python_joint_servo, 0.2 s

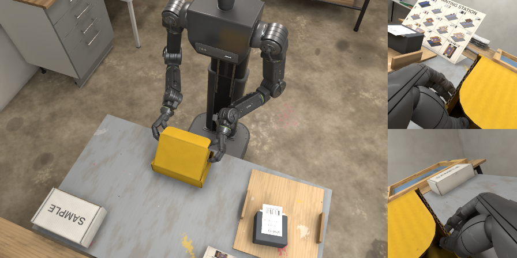R joints -12 12 -24 116 -32 -42 114, 482 -103 968, 67 58 -47, 66 -75 0, 3, tips 14 30 104, 18 48 106, 3 44 105, -11 40 101, -23 41 92. L joints -13 12 -24 117 -36 -43 117, 476 109 967, 69 -55 -47, -62 -78 0, 33, tips 12 -17 105, 17 -64 106, 4 -62 105, -10 -61 103, -23 -63 91. Torso joints 856. Base. Camera 1016 302 2109, -48 -22 -85, -40 91 -1
right.servo_j([-0.205, 0.218, -0.415, 2.033, -0.566, -0.726, 1.986])
right.gripper.move(0.003)
right.move_thumb(0.014, 0.030, 0.104)
right.move_index(0.018, 0.048, 0.106)
right.move_middle(0.003, 0.044, 0.105)
right.move_ring(-0.011, 0.040, 0.101)
right.move_little(-0.023, 0.041, 0.092)
left.servo_j([-0.227, 0.217, -0.417, 2.047, -0.621, -0.752, 2.045])
left.gripper.move(0.033)
left.move_thumb(0.012, -0.017, 0.105)
left.move_index(0.017, -0.064, 0.106)
left.move_middle(0.004, -0.062, 0.105)
left.move_ring(-0.010, -0.061, 0.103)
left.move_little(-0.023, -0.063, 0.091)
torso.move(0.856)
base.move(0.000, 0.000, 0.000)

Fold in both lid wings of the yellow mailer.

right.servo_j([-0.202, 0.221, -0.417, 2.031, -0.557, -0.724, 1.984])
right.gripper.move(0.000)
right.move_thumb(0.013, 0.042, 0.101)
right.move_index(0.017, 0.038, 0.102)
right.move_middle(0.003, 0.039, 0.102)
right.move_little(-0.023, 0.042, 0.092)
left.servo_j([-0.231, 0.220, -0.417, 2.056, -0.618, -0.756, 2.042])
left.gripper.move(0.031)
left.move_thumb(0.012, -0.016, 0.105)
left.move_index(0.017, -0.059, 0.106)
left.move_ring(-0.010, -0.061, 0.102)
